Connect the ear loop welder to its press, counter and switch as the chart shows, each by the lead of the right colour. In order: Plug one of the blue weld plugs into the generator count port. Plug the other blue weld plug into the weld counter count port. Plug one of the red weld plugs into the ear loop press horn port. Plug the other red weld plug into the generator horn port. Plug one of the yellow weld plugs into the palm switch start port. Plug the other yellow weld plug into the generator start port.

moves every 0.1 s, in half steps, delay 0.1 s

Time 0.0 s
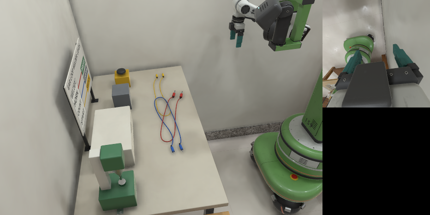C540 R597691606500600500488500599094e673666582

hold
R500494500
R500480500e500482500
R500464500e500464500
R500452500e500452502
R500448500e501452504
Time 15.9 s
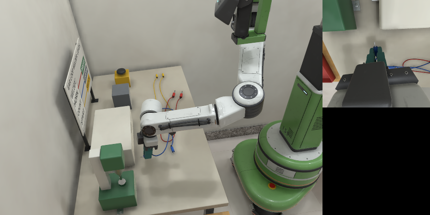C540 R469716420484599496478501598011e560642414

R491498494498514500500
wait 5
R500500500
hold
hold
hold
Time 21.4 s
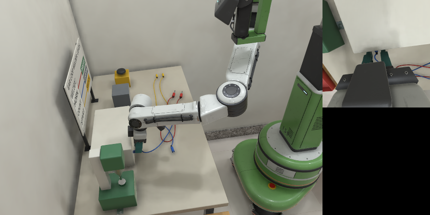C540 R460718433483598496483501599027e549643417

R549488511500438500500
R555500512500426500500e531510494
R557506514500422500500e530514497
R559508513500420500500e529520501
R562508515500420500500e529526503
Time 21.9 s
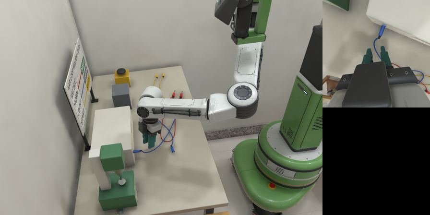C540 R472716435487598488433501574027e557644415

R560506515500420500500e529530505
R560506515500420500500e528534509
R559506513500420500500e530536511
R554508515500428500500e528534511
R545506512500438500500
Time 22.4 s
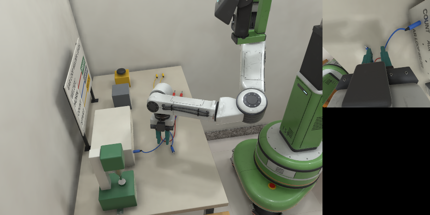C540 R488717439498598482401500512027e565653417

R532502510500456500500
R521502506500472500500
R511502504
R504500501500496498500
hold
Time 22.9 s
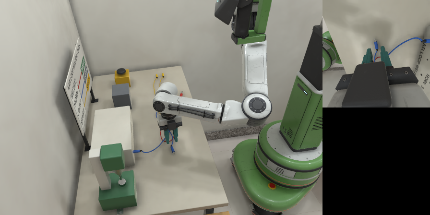C540 R496718441504598482403499476027e570658419

hold
hold
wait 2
R500514500
R500530500
R502548500
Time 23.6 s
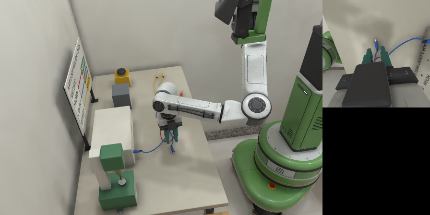C540 R496719441505598482403500476027e569659419

R502556500e504520511
R500550500e504516509
R500534500e501512506
R500520502e501508504
R500512500
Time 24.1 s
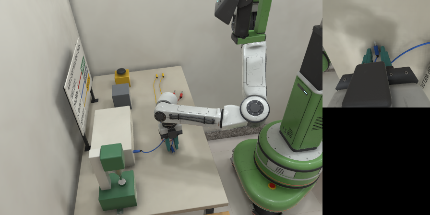C540 R496731441505598482403500476027e570663422

hold
hold
R500502500500500500474
hold
hold
hold
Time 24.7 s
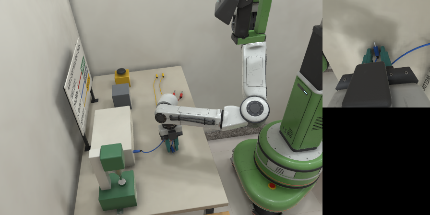C540 R496733441504598482403500476024e570664422

hold
hold
hold
hold
R502492500
R502478502
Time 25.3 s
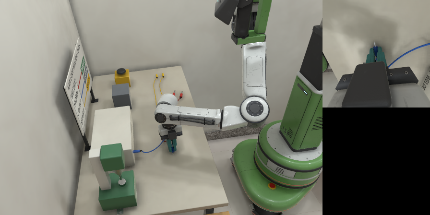C540 R496733441504598482403500476011e570664422

R497458507500504500500
R491446516500510500500
R477446539500526500500e465472488
R463454562500542500500e444472494
R450472591500560498500e420478505
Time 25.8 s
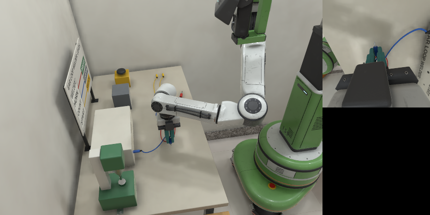C540 R493721447502598482401500489011e567660420

R438486607500572500500e405482516
R433492620500578500500e395484526
R431494621502580500500e395484536
R431494623502582500500e396484544
R431494623500582500500e397480549
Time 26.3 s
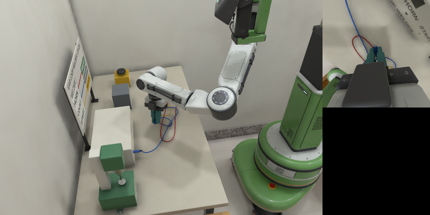C540 R476718475492598484415501553011e542655425

R431494623500580502500e401480557
R433494620502580502500e410480561
R439494611502574500500e420480562
R449494597500562500500
R462498570500544502500
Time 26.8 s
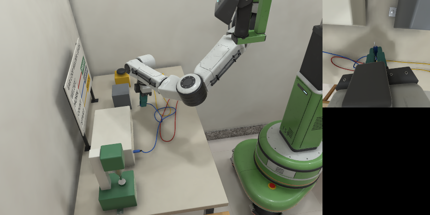C540 R459717506484598494470501595011e517649440

R477498543502528502500
R489498518502514502500
hold
hold
R500498500
hold
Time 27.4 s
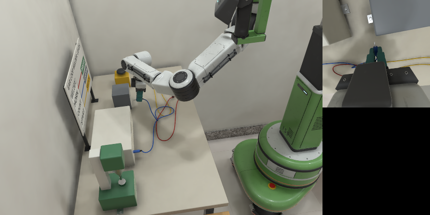C540 R455716514482598498487500599011e510648447

hold
R500500500
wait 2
R498502513
R497506527
R494510546
R492512556e470504546
R490516555
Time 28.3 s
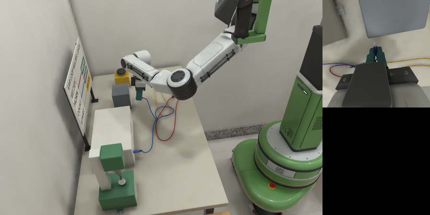C540 R454718519482598497487500599011e508649451

R490520543
R490520522
R489518508
R486510499
R486504499
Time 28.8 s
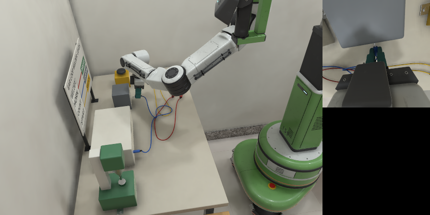C540 R452723528482598497487500599011e504652459

R486498499
R487498498
R489498498
R489500498
hold
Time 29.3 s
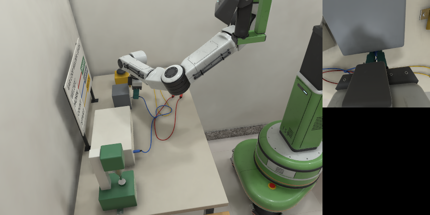C540 R449723528482598497487500599011e503651461

hold
R489500498
R483500497
R479500498
R477500496
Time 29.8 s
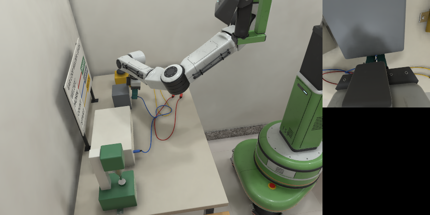C540 R447723528483599497487500599011e503651461

R479500498
R486500499
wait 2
R492500499
R498500500
R502500500e501494494
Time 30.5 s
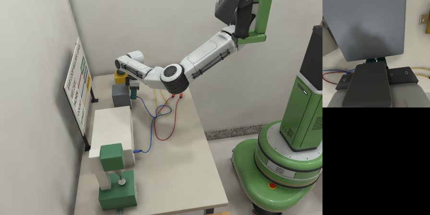C540 R446723528483599497487501599011e502651462

R504500499
hold
R504500501
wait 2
R502500500
R500500500500502498512
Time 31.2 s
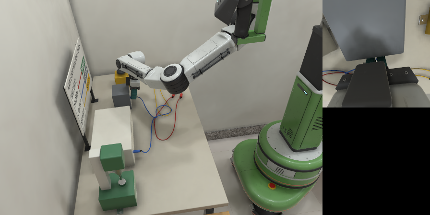C540 R446723528482598497487500599011e502651461

hold
hold
hold
hold
hold
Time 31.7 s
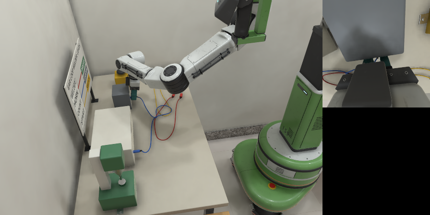C540 R446723528482598497488500599023e502651462

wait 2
R502492500500500500504
R504484501
R511474502500504500500
R519468505500512500500
R532468506500526500500
R547476510500542500500
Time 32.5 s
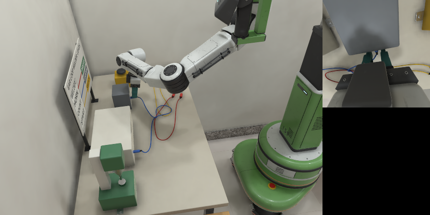C540 R448718528482598498492500600027e502649460

R559488513500558502500e514488467
R568498516500568502500e516488467
R572504515500574500500e517492468
R574506517500576500500e517494470
R574506517502578500500e515492473
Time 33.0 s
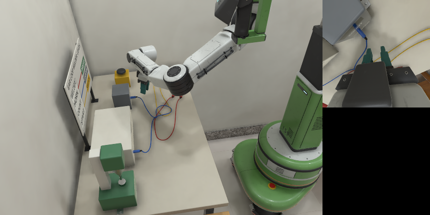C540 R463716532482598508543501590027e506646452

R576506516502578500500e512490477
R576506516502576500500e509490482
R576506516502576500500e506490487
R576506514502576500500e502490491
R576506514502576500500e499490496
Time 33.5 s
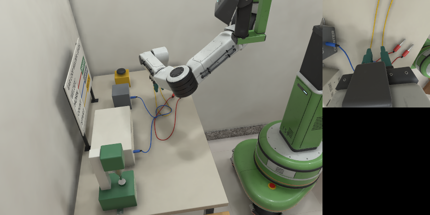C540 R483717536491598519591500542027e509643446

R568506514502568500500e496492501
R557504512502558500500e494492503
R540502507502540500500e495494505
R527502503500526498500
R513502502500512498500
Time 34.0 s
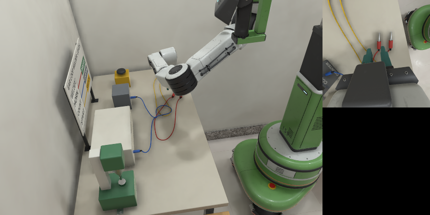C540 R499719539503598522599500487027e508641446

R504500501
hold
hold
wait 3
R500512500500504500500
R500528500500508500500
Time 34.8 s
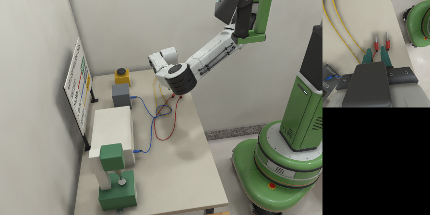C540 R501719539505598521598499482027e507641447

R500546500500512500500
R500554500500514502500
R500548500500512500500
R500534502500508500500
R500520500
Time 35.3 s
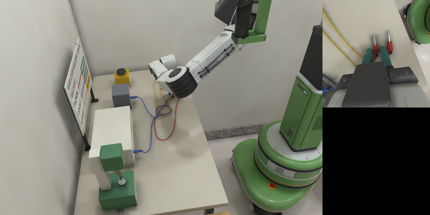C540 R501730539507598521596499472027e508647449

R500510500
hold
R500502500500500500473
hold
hold
hold
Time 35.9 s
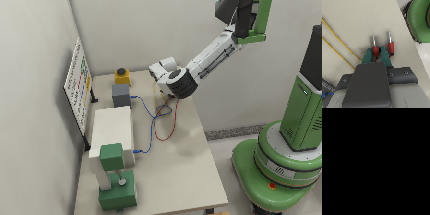C540 R501732539507598521596499471027e508648450

hold
hold
hold
hold
R502492500
R502480500
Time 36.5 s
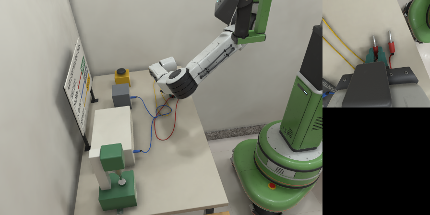C540 R500732539507598521596500471014e508648450

R499462496500498500500e496474489
R498450488500494500500e498464480
R497448470500488500500
R493456452500482500500
R487472429500474500500
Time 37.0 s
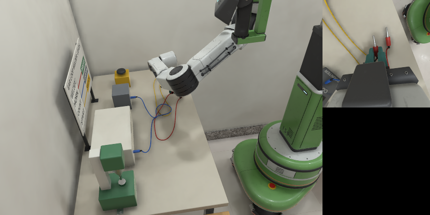C540 R500722535505598521597500477014e509642445

R486486413500466500500
R485494405500462500500
R484498403500462500500e573480434
R484498403500462500500
R484498401498462500500
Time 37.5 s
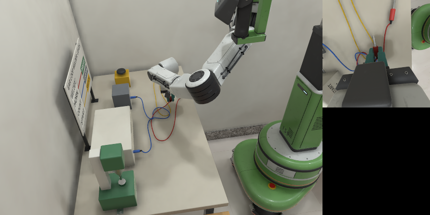C540 R496719512499598522600500508014e525637428

R484498401498462500500
R484498401498462500500
R484496401500462500500e571482465
R484496401500462500500
R484498401500462500500
